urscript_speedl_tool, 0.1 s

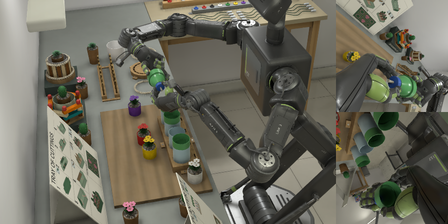R -82 989 1582, 20 1 -98, 79 59 17, 57, tips 14 9 124, 24 80 125, 7 81 125, -10 42 56, -22 42 51. L -65 985 1500, -21 1 98, 74 -65 16, 23, tips 18 -27 124, 24 -64 125, 6 -66 125, -10 -43 56, -22 -42 51. Base. Camera 1301, -2 59 81, 100 4 0

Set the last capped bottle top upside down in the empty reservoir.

speedl(in_tool([0.005, -0.003, -0.004, 0.00, 0.00, 0.00]), a=5) # right
rq_move(143) # right
set_thumb([0.000, 0.000, 0.000]) # right
set_index([0.000, 0.000, 0.000]) # right
set_middle([0.000, 0.000, 0.000]) # right
set_ring([0.000, 0.000, 0.000]) # right
set_little([0.000, 0.000, 0.000]) # right
speedl(in_tool([0.000, 0.000, 0.000, 0.00, 0.00, 0.00]), a=5) # left
rq_move(233) # left
set_thumb([0.000, 0.000, 0.000]) # left
set_index([0.000, 0.000, 0.000]) # left
set_middle([0.000, 0.000, 0.000]) # left
set_ring([0.000, 0.000, 0.000]) # left
set_little([0.000, 0.000, 0.000]) # left
set_base([0.000, 0.000, 0.00])
